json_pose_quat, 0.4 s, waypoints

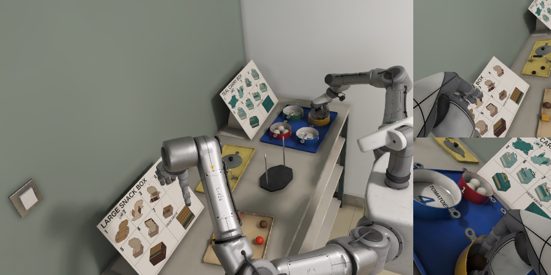R 483 -739 832, 0 0 -100, 94 33 0, 13, tips 15 29 134, 16 69 135, 7 47 74, -10 45 66. L 603 349 1251, 0 0 -100, -87 50 0, 104, tips 9 10 133, 25 -112 135, 7 -113 135, -11 -113 131. Base. Camera 36 987 1995, 47 -68 -56, -87 -47 -15
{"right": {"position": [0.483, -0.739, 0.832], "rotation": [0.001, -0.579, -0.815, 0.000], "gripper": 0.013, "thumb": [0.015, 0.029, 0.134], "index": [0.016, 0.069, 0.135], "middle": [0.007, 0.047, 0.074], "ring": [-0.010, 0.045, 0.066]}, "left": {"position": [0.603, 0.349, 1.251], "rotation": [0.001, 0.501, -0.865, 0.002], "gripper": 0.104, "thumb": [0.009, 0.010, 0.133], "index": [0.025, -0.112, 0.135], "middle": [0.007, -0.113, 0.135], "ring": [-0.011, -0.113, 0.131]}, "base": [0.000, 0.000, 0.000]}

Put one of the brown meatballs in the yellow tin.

{"right": {"position": [0.482, -0.739, 0.835], "gripper": 0.016, "thumb": [0.015, 0.028, 0.134], "index": [0.016, 0.070, 0.135], "middle": [0.007, 0.047, 0.075], "ring": [-0.010, 0.044, 0.066]}, "left": {"rotation": [0.001, 0.501, -0.865, 0.003]}}
